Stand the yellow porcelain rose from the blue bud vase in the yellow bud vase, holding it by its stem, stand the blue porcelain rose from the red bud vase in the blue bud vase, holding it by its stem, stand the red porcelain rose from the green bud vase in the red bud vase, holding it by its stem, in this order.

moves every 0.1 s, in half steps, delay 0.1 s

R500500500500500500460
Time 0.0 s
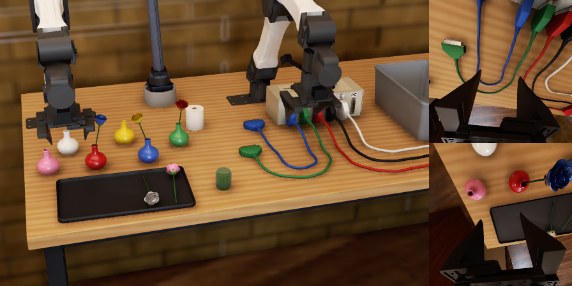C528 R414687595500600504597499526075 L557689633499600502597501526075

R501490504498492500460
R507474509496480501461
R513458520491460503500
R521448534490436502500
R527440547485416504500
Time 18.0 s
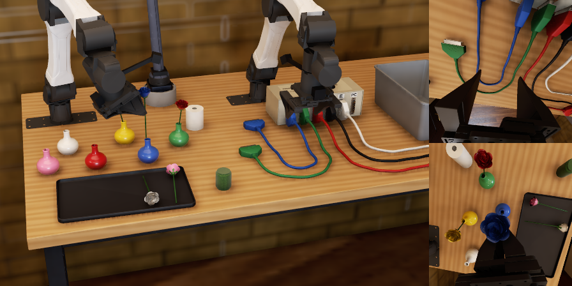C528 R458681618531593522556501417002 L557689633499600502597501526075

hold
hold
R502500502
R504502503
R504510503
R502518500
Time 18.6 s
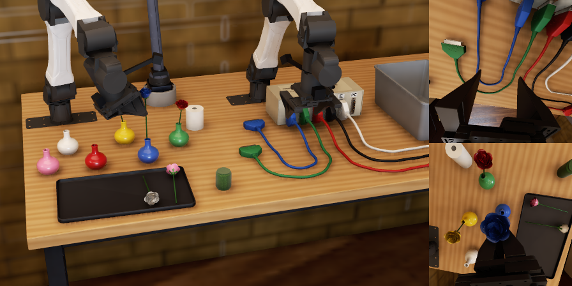C528 R458682618531593522556501417002 L557689633499600502597501526075

R500530502498500502500
R502540502497500506500
R502546502495500509500
R502550502492500511500
R502546502
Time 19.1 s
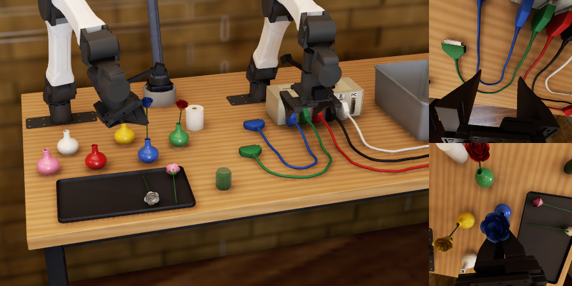C528 R459690618527594519556501417002 L557689633499600502597501526075

R500538500497500506500
R500524500
hold
hold
hold
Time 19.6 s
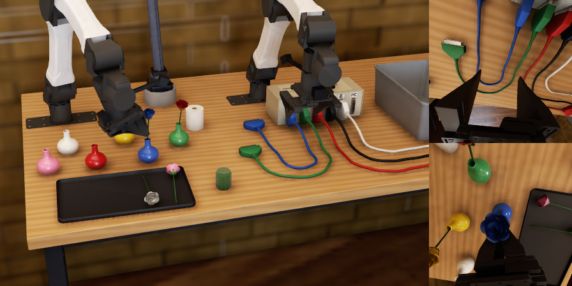C528 R459696618524596517557501418002 L557689633499600502597501526075

R500504500500500500520
hold
hold
R502502502
hold
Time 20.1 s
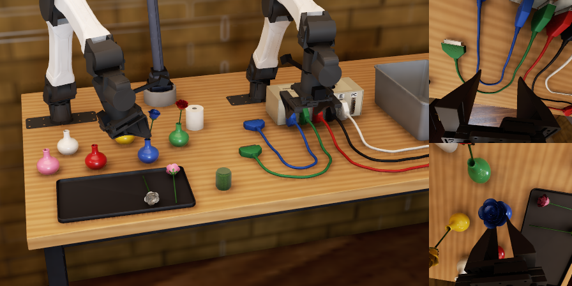C528 R459696618524596517557500418022 L557689633499600502597501526075

hold
R498502500
R487492492
R474482488500496500500
R466470487498484498500
R466464495495466495500
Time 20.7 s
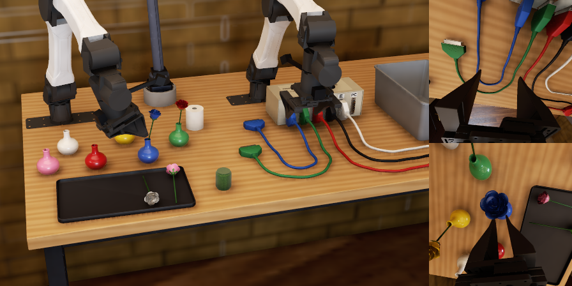C528 R454693617523596518560501420022 L557689633499600502597501526075

R474464514489436492500
R479468531485412490500
R480472537483400489500
R486472540479394489500
R494474542477392490500
